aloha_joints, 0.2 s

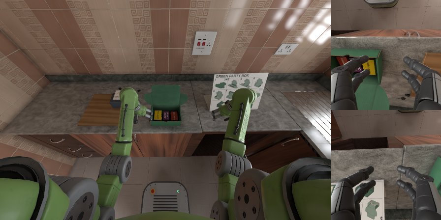R joints 23 -17 84 47 50 -127 -66, 517 -359 1029, 22 -1 -98, 0 100 0, 50, tips 18 -34 147, 18 33 147, -18 33 146, -18 -33 146. L joints -3 -16 71 63 58 -138 -33, 521 148 1016, 17 -10 -98, 3 99 -10, 76, tips 18 46 146, 18 -46 146, -18 -46 146, -18 46 146. Torso joints 793. Base. Head 0 52. Camera 108 -1 1633, 62 0 -79, 0 -100 0
[-0.058, -0.279, 1.237, 1.104, 1.018, -2.412, -0.576, 0.60, 0.018, 0.046, 0.146, 0.018, -0.046, 0.146, -0.018, -0.046, 0.146, -0.018, 0.046, 0.146, 0.396, -0.303, 1.465, 0.826, 0.873, -2.223, -1.147, 0.40, 0.018, -0.034, 0.147, 0.018, 0.033, 0.147, -0.018, 0.033, 0.146, -0.018, -0.033, 0.146, 0.793, 0.000, 0.000, 0.000, 0.002, 0.907]

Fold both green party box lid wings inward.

[-0.016, -0.166, 1.071, 1.158, 0.945, -2.172, -0.769, 0.50, 0.018, 0.041, 0.146, 0.018, -0.038, 0.146, -0.018, -0.038, 0.146, -0.018, 0.038, 0.146, 0.274, -0.300, 1.437, 0.865, 0.814, -2.115, -1.100, 0.44, 0.018, -0.036, 0.147, 0.018, 0.036, 0.147, -0.018, 0.036, 0.146, -0.018, -0.036, 0.146, 0.793, 0.000, 0.000, 0.000, 0.002, 0.907]
